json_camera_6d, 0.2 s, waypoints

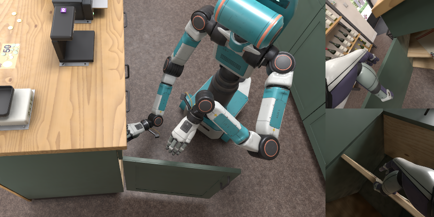R -218 184 1466, -73 64 22, -40 -14 -90, 11, tips 18 38 122, 22 97 121, 5 31 94, -9 29 92, -21 31 87. L 60 128 1099, -8 49 87, 64 -64 42, 93, tips 15 10 122, 21 -103 119, 4 -105 123, -13 -106 119, -28 -102 98. Camera 1769, 9 -49 -87
{"right": {"position": [-0.218, 0.184, 1.466], "rotation": [0.547, 0.754, -0.364, -0.402, -0.145, -0.904], "gripper": 0.011, "thumb": [0.018, 0.038, 0.122], "index": [0.022, 0.097, 0.121], "middle": [0.005, 0.031, 0.094], "ring": [-0.009, 0.029, 0.092], "little": [-0.021, 0.031, 0.087]}, "left": {"position": [0.060, 0.128, 1.099], "rotation": [-0.765, -0.589, 0.259, 0.638, -0.643, 0.423], "gripper": 0.093, "thumb": [0.015, 0.010, 0.122], "index": [0.021, -0.103, 0.119], "middle": [0.004, -0.105, 0.123], "ring": [-0.013, -0.106, 0.119], "little": [-0.028, -0.102, 0.098]}}

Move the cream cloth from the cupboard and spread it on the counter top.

{"right": {"position": [-0.220, 0.184, 1.466], "rotation": [0.547, 0.754, -0.364, -0.402, -0.145, -0.904], "gripper": 0.013, "thumb": [0.015, 0.037, 0.122], "index": [0.022, 0.097, 0.121], "middle": [0.005, 0.032, 0.096], "ring": [-0.009, 0.029, 0.092], "little": [-0.022, 0.031, 0.087]}, "left": {"position": [0.060, 0.128, 1.099], "rotation": [-0.765, -0.589, 0.259, 0.638, -0.643, 0.423], "gripper": 0.093, "thumb": [0.015, 0.010, 0.122], "index": [0.021, -0.103, 0.119], "middle": [0.004, -0.105, 0.123], "ring": [-0.013, -0.106, 0.119], "little": [-0.028, -0.102, 0.098]}}
